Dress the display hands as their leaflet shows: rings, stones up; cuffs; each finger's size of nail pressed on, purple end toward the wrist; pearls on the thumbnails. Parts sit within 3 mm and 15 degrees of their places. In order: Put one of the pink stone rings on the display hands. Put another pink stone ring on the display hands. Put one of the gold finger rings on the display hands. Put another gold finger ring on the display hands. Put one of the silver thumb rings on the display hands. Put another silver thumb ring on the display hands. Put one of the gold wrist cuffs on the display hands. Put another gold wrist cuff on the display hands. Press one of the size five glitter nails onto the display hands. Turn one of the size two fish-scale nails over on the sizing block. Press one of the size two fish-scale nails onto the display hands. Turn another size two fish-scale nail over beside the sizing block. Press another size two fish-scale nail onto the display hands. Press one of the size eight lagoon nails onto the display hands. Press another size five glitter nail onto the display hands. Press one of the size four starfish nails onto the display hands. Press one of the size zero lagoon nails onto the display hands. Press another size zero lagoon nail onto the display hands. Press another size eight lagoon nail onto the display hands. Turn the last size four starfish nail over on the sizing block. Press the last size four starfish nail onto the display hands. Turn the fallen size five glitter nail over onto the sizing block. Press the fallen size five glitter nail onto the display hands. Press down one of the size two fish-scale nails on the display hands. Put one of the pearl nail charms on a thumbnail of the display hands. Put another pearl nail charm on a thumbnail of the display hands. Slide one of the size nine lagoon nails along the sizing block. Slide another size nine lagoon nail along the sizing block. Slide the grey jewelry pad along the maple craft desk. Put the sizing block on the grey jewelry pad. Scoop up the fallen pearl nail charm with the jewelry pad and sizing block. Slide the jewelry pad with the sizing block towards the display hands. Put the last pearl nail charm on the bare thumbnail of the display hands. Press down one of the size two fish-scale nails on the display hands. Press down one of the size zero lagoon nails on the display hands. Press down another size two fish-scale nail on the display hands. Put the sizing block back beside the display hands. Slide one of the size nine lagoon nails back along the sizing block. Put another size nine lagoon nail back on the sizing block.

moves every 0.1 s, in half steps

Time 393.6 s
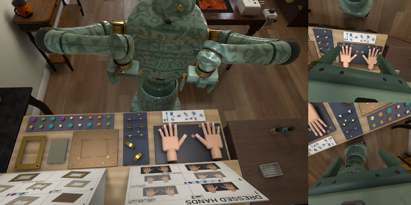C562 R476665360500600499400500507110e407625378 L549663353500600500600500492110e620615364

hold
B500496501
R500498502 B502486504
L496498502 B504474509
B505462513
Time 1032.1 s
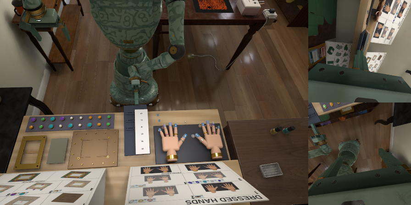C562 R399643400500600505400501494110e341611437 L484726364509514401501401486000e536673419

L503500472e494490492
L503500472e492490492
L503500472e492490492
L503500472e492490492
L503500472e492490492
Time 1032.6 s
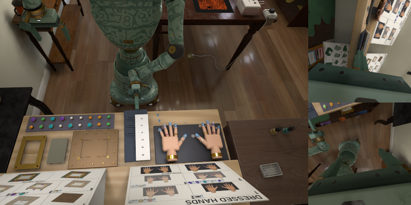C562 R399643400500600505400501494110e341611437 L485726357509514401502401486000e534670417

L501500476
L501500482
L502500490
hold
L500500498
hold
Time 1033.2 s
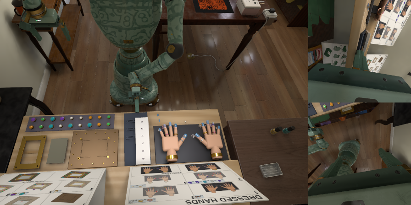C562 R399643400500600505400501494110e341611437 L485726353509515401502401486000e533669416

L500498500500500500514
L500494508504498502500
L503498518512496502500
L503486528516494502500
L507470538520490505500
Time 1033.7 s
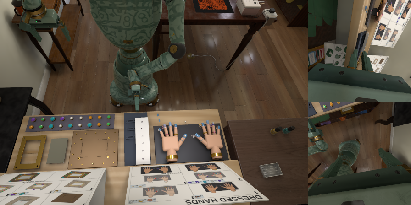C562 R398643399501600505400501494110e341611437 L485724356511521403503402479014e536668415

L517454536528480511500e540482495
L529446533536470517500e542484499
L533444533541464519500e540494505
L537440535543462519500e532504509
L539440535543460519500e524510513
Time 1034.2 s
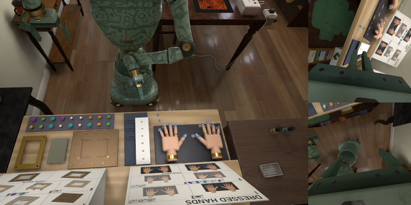C562 R399643400501600505400501494110e341611437 L492710366529555421526417452014e547665416

L539440533543460521500e514510512
L541442535541460523500e516482494
L545442535537460523500e531424469
L553444535533456525500e551382465
L561448538529452529500e564386484
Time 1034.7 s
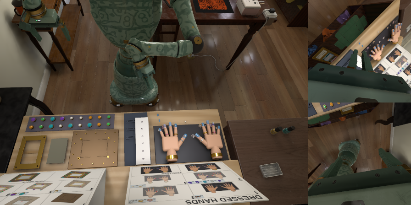C562 R398643400501600505400501494110e341611437 L504694375535584459562446443014e556652412

L565452540523450531500e576420510
L569456540519448531500e583448530
L573458540515448532500
L573460540513450532500
L571462540513450532500
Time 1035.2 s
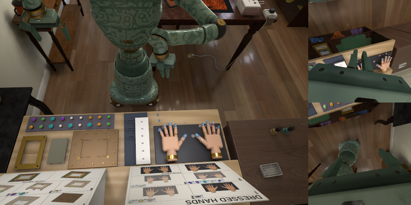C562 R399643400501600505400501494110e341611437 L523683386519597487594478473014e578638422

L567464538513452528500
L555468530511462524500
L543476525509470520500
L528484517506478512500
L518490509504488506500
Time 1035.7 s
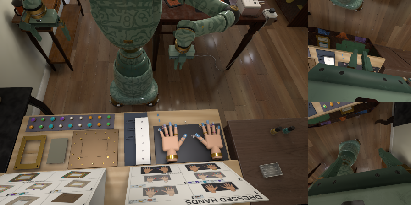C562 R399643400501600505400501494110e341611437 L536675393501600498600499505014e593633437

L508494504502494504500
hold
hold
hold
hold
B502500500
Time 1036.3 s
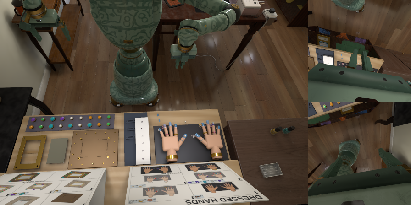C562 R399643400500600505400501494110e341611437 L537675394499600499600501507014e594632438

B506500500
B510500500
B512500500
B515500500
B518500500
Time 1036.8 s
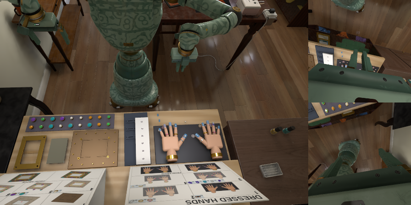C562 R399643394500600505400501494110e341611431 L537675388499600499600501507014e594632433

B520500500
B522500500
B524500500
B526500500
B526500501
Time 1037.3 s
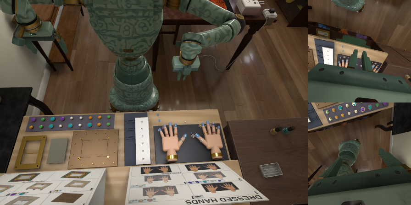C562 R399643380500600505400501494110e342611419 L538675374499600499600501507014e595632420

B527500501
B528500500
B528500500
B527500500
B526500500
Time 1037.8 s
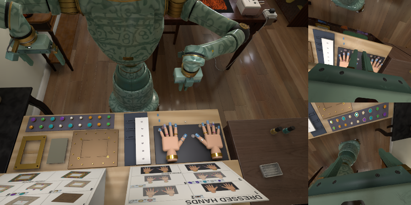C562 R400643365500600505400501494110e342611404 L539675359499600500600501507014e595632405

B525500500
B524500500
B522500500
B520500500
B517500501
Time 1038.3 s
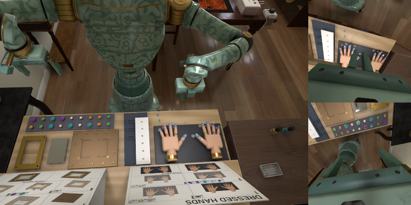C562 R401643353500600505400501494110e343611391 L539675347499600500600501507014e596632393

B515500501
B512500500
B509500500
B505500500
hold
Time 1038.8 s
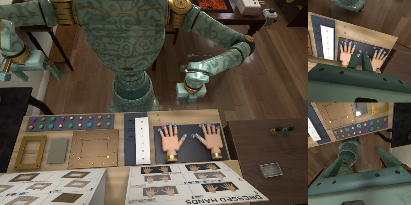C562 R401643348500600505400501494110e343611385 L540675342499600500600501508014e596632387

hold
hold
hold
hold
R500506500e500506498 L500508500e502500500
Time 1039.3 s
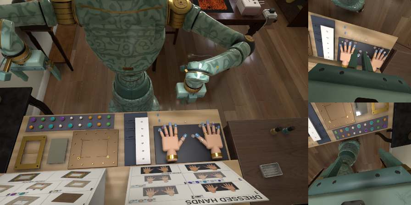C562 R401643348500600505400501494110e343611385 L540675343499600499600501508014e596632387

R500522500e500520496 L500522500e504504498
R500538498e498536494 L500536500e506516496
R500548498502500500500e496546492 L500546498502500500500e506528494
R500546500e496544492 L500546500e506530494
R500542500e496542492 L500542502e506530496
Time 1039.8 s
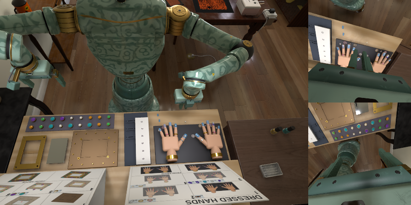C562 R401655348500600506400501494110e343620384 L540686342499600500600501508014e597637386

R500532502e498538492 L500534502e506528496
R500532502e498536494 L500532500e506528494
R500538500e496542492 L500536500e506534494
R500534500e498540492 L500534500e506534494
R500534502e498540492 L500536502e506532494
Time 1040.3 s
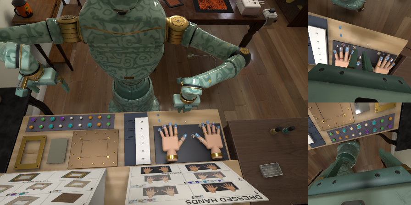C562 R401665348500600506400501494110e342631382 L540696342499600500600501508014e599646384

R500534502e498542492 L500536502e506532494
R500532502e496542492 L500532502e506532494
R500524504498500500500e498538492 L500520502498500500500e506528494
Re498524494
hold
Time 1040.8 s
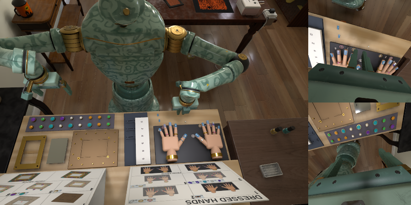C562 R401671348500600505400501494110e341641380 L540702342499600499600501508014e600654383

hold
R500500502
hold
hold
L502504502500510500500
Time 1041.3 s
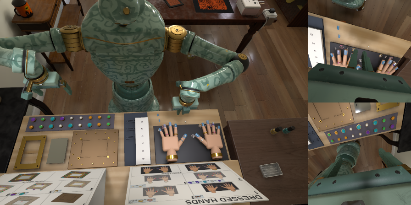C562 R401671348500600505400501494110e341641380 L540702343499600499600501507014e600653383

L506506502500524500500
L510512500500542500500
L516516500500558500500
L518518499500566500500
L518520499500568500500
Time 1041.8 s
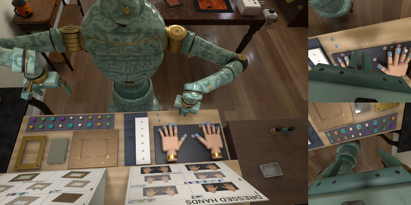C562 R401671348500600505400501494110e341641380 L543706342499600500591501459014e602657385

L518520499500570500500
L518520499500570500500
L518520499498568500500
L518524499498568500500
L518530499500568500500
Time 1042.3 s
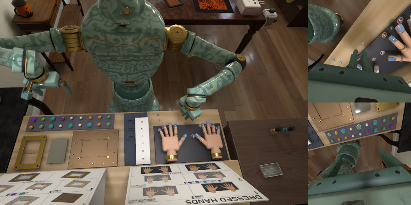C562 R401671348500600505400501494110e341641380 L548713342499600500547500412014e603661390

L518538499500566500500
L514544500500554500500
L510546500498540500500
L506534498498526500500
L504520498500516498500
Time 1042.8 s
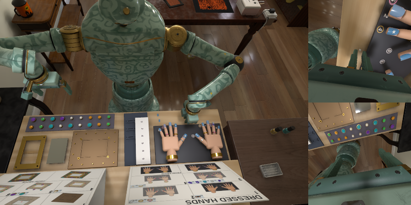C562 R401671348500600505400501494110e341641380 L551723341499600500509500400014e604666392

L502510500
L500504502500502500500
hold
hold
hold
L500504500
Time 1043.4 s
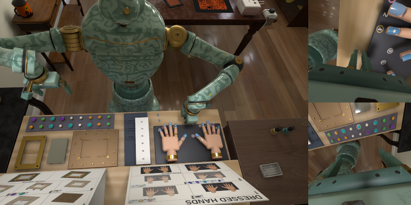C562 R401671348500600505400501494110e341641380 L551724341499600500507500400014e603667392

L500512500
L500514500
L500512500498500500500
L500508500
L500504502
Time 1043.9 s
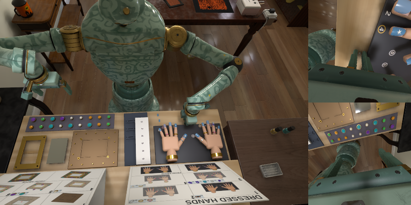C562 R401671348500600505400501494110e341641380 L551728341499600499507499400014e603668392

L500504502
L500504500
L500502500
L500502500
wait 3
L500500500
L500498500
L500496500
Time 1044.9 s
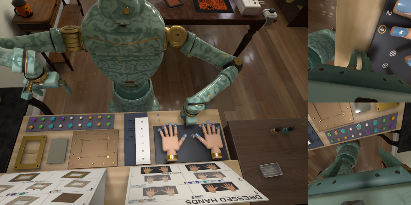C562 R401671348500600505400501494110e341641380 L551728341499600499507499400014e603668392

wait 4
L500498502
hold
L500498500
L500498500500500500493
hold
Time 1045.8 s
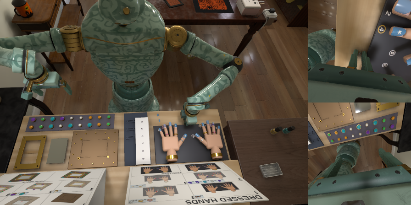C562 R401671348500600505400501494110e341641380 L551728341499600499507499400006e603668392

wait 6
L500498500
L500496500
L500494500
hold
L500498502
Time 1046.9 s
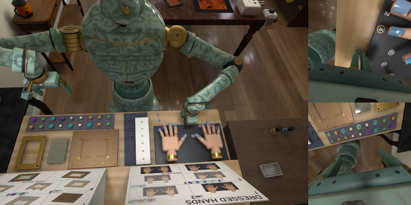C562 R401671348500600505400501494110e341641380 L552727341499600499507499400006e603668392

L500498502
hold
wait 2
L500486500
L500472500
L502456498500504500500
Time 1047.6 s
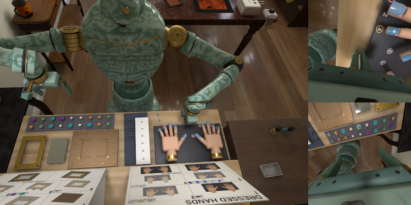C562 R401671348500600505400501494110e341641380 L552724341499600499507499400006e603667392

L504444494500510500500
L507436482500526500500
L513436470500542500500
L517452458500554500500
L523470449500560500500
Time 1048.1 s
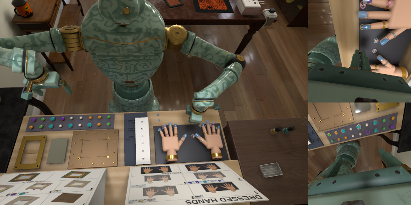C562 R401671348500600505400501494110e341641380 L554709334499600499477499403006e603663389

L524488445500562500500
L524498443500558498500
L523508447500548498500
L519512455498538500500
L515512468498524500500
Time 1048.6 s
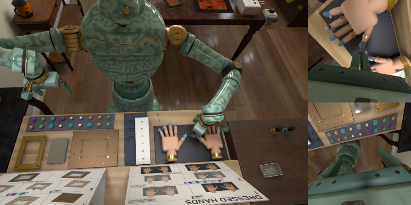C562 R401671348500600505400501494110e341641380 L561708320498600500433499426006e598666381

L509510480498512498500
L504506492
hold
hold
hold
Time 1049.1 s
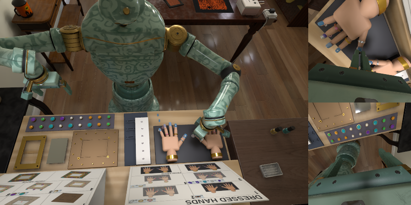C562 R401671348500600505400501494110e341641380 L562710317499600499429499429006e597667380

hold
L500504500
L500508502
L498510502
L498508502
L500506502
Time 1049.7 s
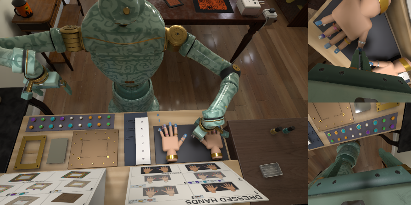C562 R401671348500600505400501494110e341641380 L562712317499600499429499429006e597668380

L500504502
L500502500
L500502500
hold
hold
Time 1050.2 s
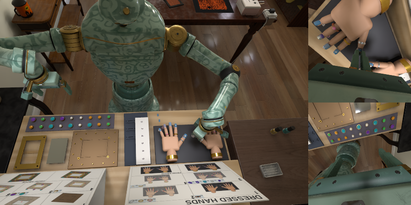C562 R401671348500600505400501494110e341641380 L562713317499600499429499429006e597669380

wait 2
L500498502
hold
L500496502
hold
L500498500
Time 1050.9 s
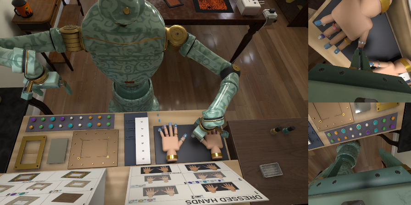C562 R401671348500600505400501494110e341641380 L562712317499600499429499429006e597669380

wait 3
L500498502
L500496502
hold
L500498500
hold
hold
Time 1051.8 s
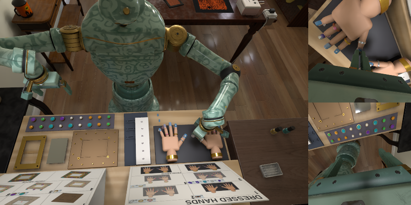C562 R401671348500600505400501494110e341641380 L562712317499600499429499429006e597668380

hold
L500496502
L500494502
L500492500
L500490500
L500490500
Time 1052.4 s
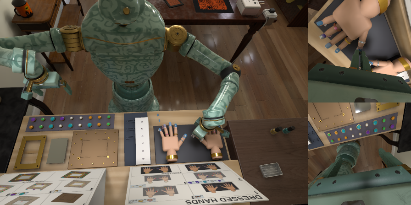C562 R401671348500600505400501494110e341641380 L562710317499600499429499429006e597668380

L500492502
hold
hold
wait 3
L500502500
L500504500500498500500
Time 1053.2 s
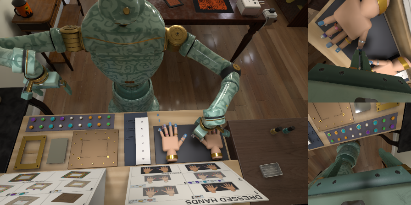C562 R401671348500600505400501494110e341641380 L562710317499600499429499429006e597667380

L500506500500496500500
L500506500500496500500
L502506500500496500500
L502504500
L500502500500498500500
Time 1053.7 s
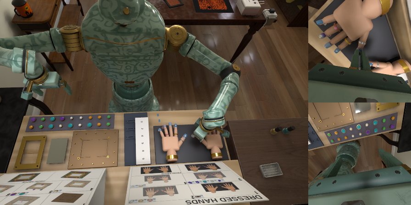C562 R401671348500600505400501494110e341641380 L562712317499600499432499427006e597668380

hold
hold
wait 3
L500500502
L500502502
L500504500
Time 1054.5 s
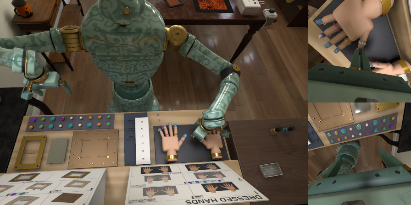C562 R401671348500600505400501494110e341641380 L562712317499600499432499427006e597668380

L500504500
hold
L500502502
hold
hold
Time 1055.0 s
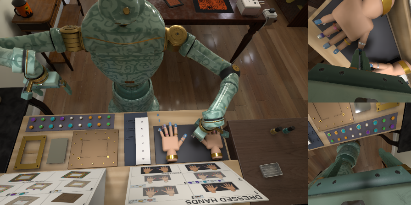C562 R401671348500600505400501494110e341641380 L562713317499600499432499427006e597669380

hold
hold
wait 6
L500498502
hold
hold
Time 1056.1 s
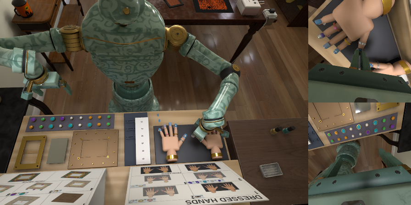C562 R401671348500600505400501494110e341641380 L562713317499600499432499427006e597669380

hold
hold
hold
L500498500
hold
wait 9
